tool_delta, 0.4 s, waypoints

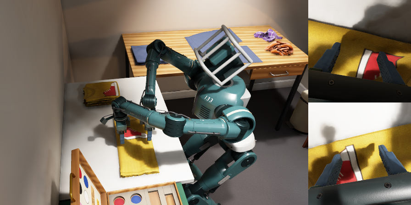R 5 1042 1043, -1 100 -2, 19 -1 -98, 70. L -129 1046 1020, 1 100 -2, -18 2 98, 70. Base. Camera 1100, 2 63 78, 100 -4 0

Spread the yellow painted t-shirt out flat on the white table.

R501497533499500500500 L503501529 B500500500
